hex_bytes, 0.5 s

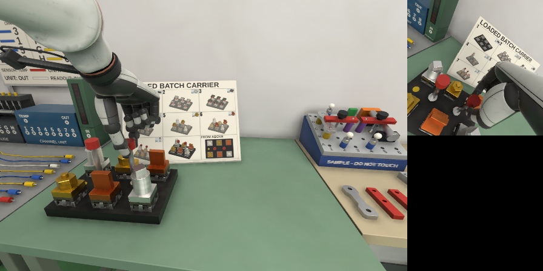R -184 205 422, 0 100 2, 10 -2 99, 13, tips 20 42 176, 22 91 178, 9 63 98, -14 59 88, -31 58 79. Base. Camera 1180, 0 40 92, 100 1 0

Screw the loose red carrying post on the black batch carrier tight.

800800800800800800EEC6F683F8028EE7BE7FF800800800800800800800800800800800800
